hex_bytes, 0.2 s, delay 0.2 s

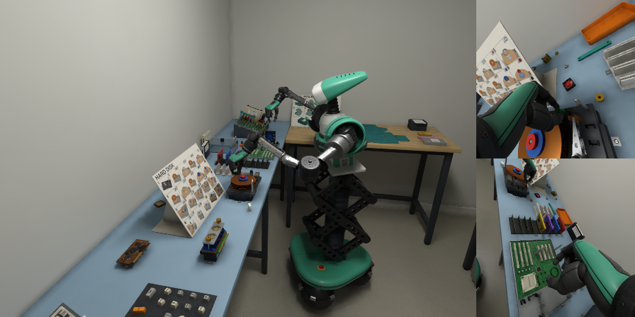R 225 536 2057, 0 100 0, -85 0 -52, 15, tips 15 26 124, 16 68 125, 6 44 75, -10 40 66, -21 39 60. L -27 670 1491, -1 100 -1, 99 1 10, 2, tips 15 -35 124, 16 -59 125, 7 -44 65, -10 -41 59, -22 -40 53. Base. Camera 762, -1 37 93, 100 2 0

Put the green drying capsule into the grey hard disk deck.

800800800800800800D9C80080080080080080080080080080080080080080080080180182D800800800FFF800800800800800800800800800800800800800800800800800800
